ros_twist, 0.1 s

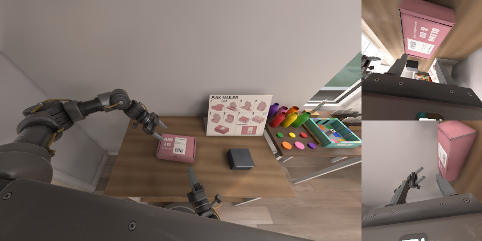R 308 0 180, 88 47 -1, -1 0 -100, 70. L 498 183 193, 2 -58 -81, 100 3 0, 70. Base. Camera 124 13 770, 64 11 -76, 17 -99 0

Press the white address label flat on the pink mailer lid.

right_twist: {linear: {x: -0.001, y: 0.001, z: 0.006}, angular: {x: 0.00, y: 0.00, z: 0.00}}
right_gripper: {position: 0.070}
left_twist: {linear: {x: 0.003, y: 0.012, z: 0.003}, angular: {x: 0.00, y: 0.00, z: 0.00}}
left_gripper: {position: 0.070}
cmd_vel: {linear: {x: 0.000, y: 0.000}, angular: {z: 0.00}}
